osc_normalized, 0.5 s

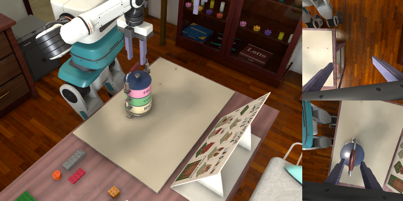R 358 -165 301, 0 0 -100, 99 -11 0, 51. L 439 350 303, 0 0 -100, 0 100 0, 128. Camera 816 -935 1010, -31 61 -73, 89 45 0

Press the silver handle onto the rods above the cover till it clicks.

[-0.003, 0.003, 0.139, 0.000, 0.000, 0.000, 0.21, 0.000, -0.001, 0.000, 0.000, 0.000, 0.000, -1.00]
